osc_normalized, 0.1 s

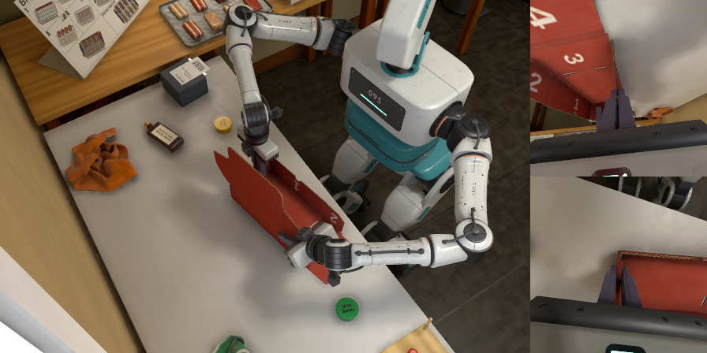R 446 -137 38, -1 0 -100, -1 100 0, 10. L 539 93 76, 2 -72 -69, 100 2 0, 3. Base. Camera 959 612 1388, -32 -45 -84, -78 62 -3

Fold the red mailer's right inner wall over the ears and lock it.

[-0.034, -0.009, 0.010, 0.000, -0.002, -0.005, 0.86, 0.000, 0.000, 0.000, 0.000, 0.000, 0.000, 1.00, 0.000, 0.000, 0.000]
